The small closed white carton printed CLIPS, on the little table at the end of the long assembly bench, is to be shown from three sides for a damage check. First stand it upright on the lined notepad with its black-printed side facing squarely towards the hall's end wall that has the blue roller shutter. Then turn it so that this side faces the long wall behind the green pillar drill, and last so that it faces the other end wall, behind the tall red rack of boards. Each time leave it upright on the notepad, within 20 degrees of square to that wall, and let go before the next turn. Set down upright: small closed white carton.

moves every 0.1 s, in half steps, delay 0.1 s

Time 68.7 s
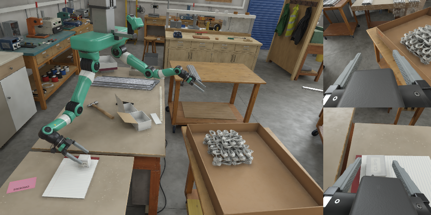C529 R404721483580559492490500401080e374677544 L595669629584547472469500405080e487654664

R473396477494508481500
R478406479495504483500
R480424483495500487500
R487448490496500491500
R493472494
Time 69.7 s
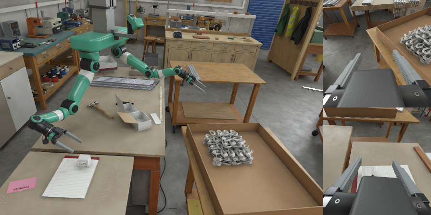C529 R399699479587547485485497401080e369674542 L595669629584547472469500405080e487654664

hold
hold
hold
hold
hold
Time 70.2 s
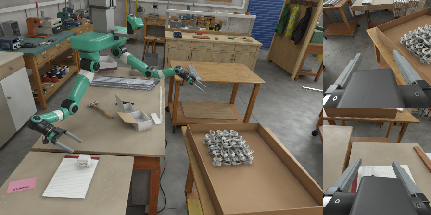C529 R399699479587547485485497401080e369674542 L595669629584547472469500405080e487654664

done
